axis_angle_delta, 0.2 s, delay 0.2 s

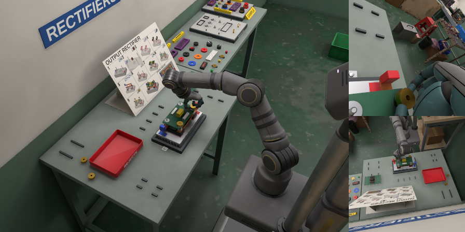R 472 -114 100, 3 2 -100, -76 -65 -4, 11, tips 14 23 90, 15 55 91, 5 38 53. Base. Camera 65 777 1032, 35 -62 -71, -87 -49 0

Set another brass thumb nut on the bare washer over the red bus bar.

position: 0.2 0.1 0.0; rotation: 0.07 -0.10 -0.99 27.1; gripper: 0.0; thumb: 0.1 0.7 -0.3; index: 0.2 -0.9 -0.3; middle: 0.0 0.0 0.0
base: 0.0 0.0 0.0
